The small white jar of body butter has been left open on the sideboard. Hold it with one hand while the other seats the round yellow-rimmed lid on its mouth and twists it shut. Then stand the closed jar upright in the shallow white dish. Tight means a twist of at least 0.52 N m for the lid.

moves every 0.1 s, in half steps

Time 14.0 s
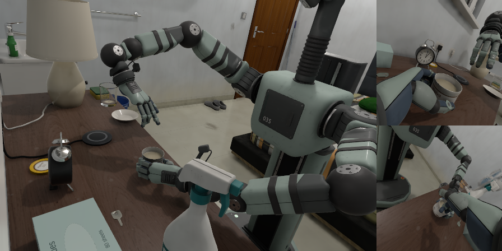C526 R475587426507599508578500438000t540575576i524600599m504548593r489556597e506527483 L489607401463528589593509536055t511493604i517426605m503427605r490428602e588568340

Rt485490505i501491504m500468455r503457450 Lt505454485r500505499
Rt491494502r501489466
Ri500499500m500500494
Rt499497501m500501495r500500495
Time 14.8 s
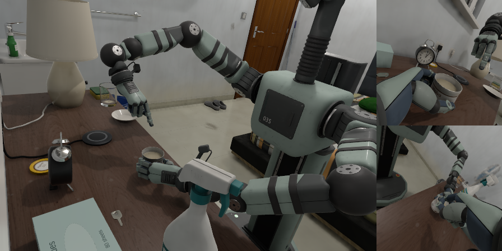C526 R473587426506600506571500430000t528566579i524590604m504534554r491531549e506527484 L489607401463528589593509536055t512493605i517425605m503427605r490428602e588568340

R459510494494550503500
R452510493493554505500
R452510493493556505500i501503498
R454510491495556505500
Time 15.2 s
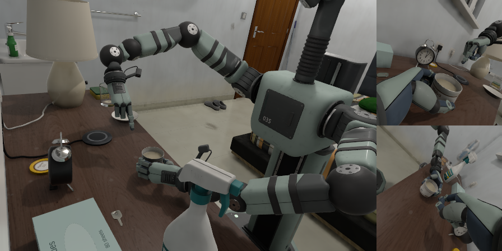C526 R462590424505600499538497408000t528566579i524590604m504534554r491531549e505528489 L489607401463528589593509536055t512493605i517425605m503427605r490428602e588568340

R454512491495558505500
R452512491493556505500
R452510491493556505500
R452510491493558505500
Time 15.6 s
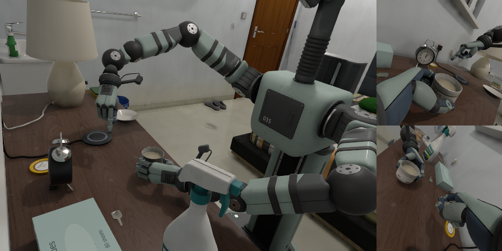C526 R453592422501600494504494400000t528566579i524590604m504534554r491531549e505528492 L489607401463528589593509536055t512493605i517425605m503427605r490428602e588568340

R454510489493556505500
R454512489493556505500
R455518487493556505500
R454526481495554505500
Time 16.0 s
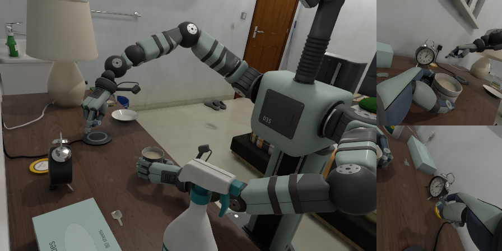C526 R441596419494599489459487410000t528566579i524590604m504534554r491531549e505529492 L489607401463528589593509536055t512493605i517425605m503427605r490428602e588568340

R456536475495552505500
R455544471495552505500
R457550468495550505500
R459548468495548505500i500503498e487550441
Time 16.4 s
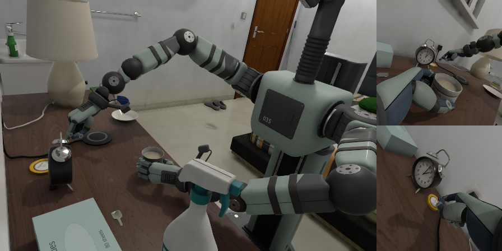C526 R431606412487598488430483431000t528566579i524590604m504534554r491531549e503534482 L489607401463528589593509536055t512493605i517425605m503427605r490428602e588568340

R465542473495540505500e489550445
R475530484497530505500 Lt506454485r500506500
R486516490498518502500
hold
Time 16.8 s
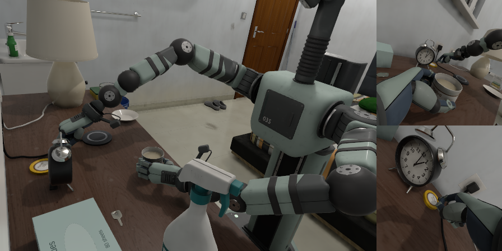C526 R426611409483598489419480445000t528566579i524589604m504534554r491531549e502541474 L489607401463528589593509536055t513493605i517425605m503427605r490428602e588568340

hold
R502496502
hold
R502500500
R501508496
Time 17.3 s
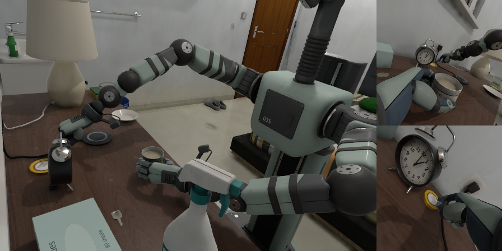C526 R426612408483598489419480446000t528566579i524589604m504534554r491531549e502542473 L489607401463528589593509536055t514494605i517425605m503427605r490429602e588568340

R500516490 Lt502454485
R498522486
R498524488
R501520492
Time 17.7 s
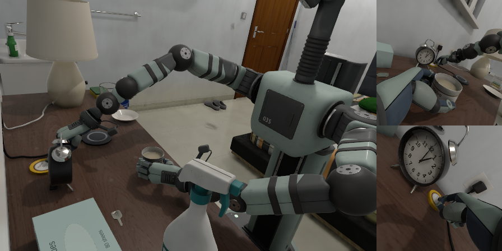C526 R425617406483598489419480445000t528566579i524589604m504534554r491531549e501546470 L489607400463528589593509536055t513494605i517426605m503427605r490429602e588568340

R504514497
R504508501
R507504505i500503498
R514504510
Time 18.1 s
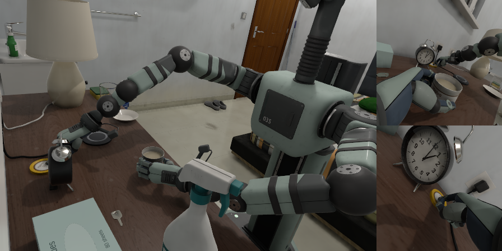C526 R425618406483598489419479445000t528566579i524591604m504534554r491531549e501547470 L489607401463528589593509536055t513494605i517426605m503427605r490429602e588568340

R525502514i501502498
R536500521i501502498
R545500527i501502498
R549500531i500502497
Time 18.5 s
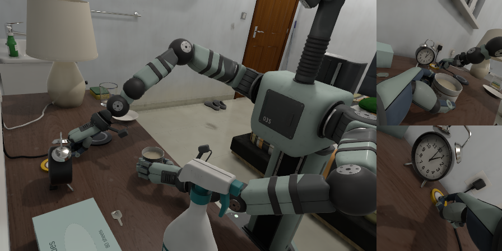C526 R433618410483598488419479446000t528566579i524593603m504534554r491531549e501542475 L489607401463528589593509536055t513494605i517426605m503427605r490429602e588568340

R554498534
R556498534i500501497
R554498532i500501498 Lt502454485m501516496
R554496532500500502500i500499501
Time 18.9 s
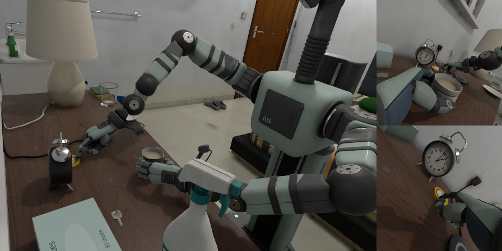C526 R443619417483598489418480446000t528566579i524594600m504534554r491531549e502535484 L489607401463528589593509536055t512494605i517426605m503427605r490428602e588568340

R554496532i500497502e504484538
R551498530
R545498527i500499501
R536498523
